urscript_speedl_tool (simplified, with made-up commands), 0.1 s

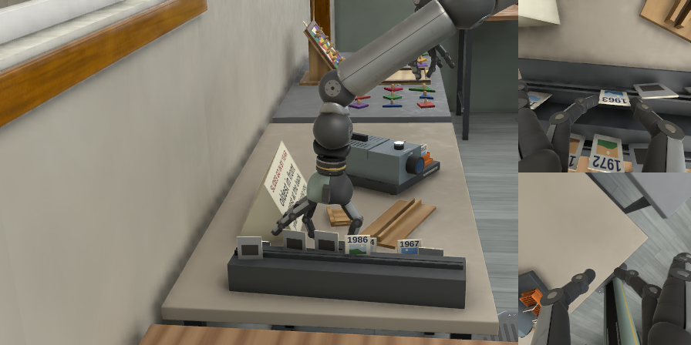R 486 510 2255, 0 100 0, 83 0 56, 27, tips 0 -23 145, 23 99 132, 0 21 147, -23 103 129. L 104 641 1365, -7 100 2, 96 7 -26, 44, tips 0 47 145, 23 -103 128, 0 -15 146, -23 -103 128. Base. Camera 702, -2 34 94, 100 6 0

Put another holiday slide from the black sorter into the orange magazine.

right: speedl(in_tool([0.000, 0.000, 0.000, 0.00, 0.00, 0.00]), a=5)
right: rq_move(200)
right: set_thumb([0.000, 0.000, 0.000])
right: set_index([0.000, 0.000, 0.000])
right: set_middle([0.000, 0.000, 0.000])
right: set_ring([0.000, 0.000, 0.000])
left: speedl(in_tool([0.000, 0.000, 0.000, 0.00, 0.00, 0.00]), a=5)
left: rq_move(197)
left: set_thumb([0.000, 0.000, 0.000])
left: set_index([0.000, 0.000, 0.000])
left: set_middle([0.000, 0.000, 0.000])
left: set_ring([0.000, 0.000, 0.000])
set_base([0.000, 0.000, 0.00])
